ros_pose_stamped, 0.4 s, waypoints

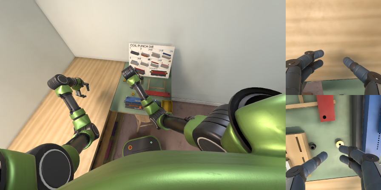R 589 -39 109, -4 1 -100, -93 36 4, 24, tips 0 -21 145, 12 20 147, -12 20 147. L 591 357 126, 0 0 -100, 87 -50 0, 40, tips 0 29 145, 12 -28 147, -12 -29 146. Base. Head -12 60. Camera 99 -12 790, 49 -11 -87, -21 -98 0
right_pose: {position: {x: 0.5890, y: -0.0390, z: 0.1088}, orientation: {x: 0.568, y: -0.823, z: -0.015, w: 0.012}}
right_gripper: {position: 0.0236}
right_thumb: {thumb_x: 0.0000, thumb_y: -0.0209, thumb_z: 0.1453}
right_index: {index_x: 0.0115, index_y: 0.0197, index_z: 0.1469}
right_middle: {middle_x: -0.0115, middle_y: 0.0199, middle_z: 0.1466}
left_pose: {position: {x: 0.5911, y: 0.3570, z: 0.1255}, orientation: {x: -0.866, y: -0.500, z: 0.000, w: 0.001}}
left_gripper: {position: 0.0402}
left_thumb: {thumb_x: 0.0000, thumb_y: 0.0290, thumb_z: 0.1452}
left_index: {index_x: 0.0115, index_y: -0.0281, index_z: 0.1468}
left_middle: {middle_x: -0.0115, middle_y: -0.0285, middle_z: 0.1465}
base: {forward: 0.0000, left: 0.0000, turn_left: 0.000}
head: {pan: -0.211, tilt: 1.048}

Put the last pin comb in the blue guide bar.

right_pose: {position: {x: 0.7563, y: -0.0323, z: 0.0958}, orientation: {x: 0.574, y: -0.819, z: -0.002, w: 0.000}}
right_gripper: {position: 0.0240}
right_thumb: {thumb_x: 0.0000, thumb_y: -0.0214, thumb_z: 0.1453}
right_index: {index_x: 0.0115, index_y: 0.0190, index_z: 0.1469}
right_middle: {middle_x: -0.0115, middle_y: 0.0196, middle_z: 0.1466}
left_pose: {position: {x: 0.5912, y: 0.3570, z: 0.1254}, orientation: {x: -0.866, y: -0.500, z: 0.000, w: 0.001}}
left_gripper: {position: 0.0400}
left_index: {index_x: 0.0115, index_y: -0.0281, index_z: 0.1467}
left_middle: {middle_x: -0.0115, middle_y: -0.0283, middle_z: 0.1464}
base: {forward: 0.0000, left: 0.0001, turn_left: 0.000}
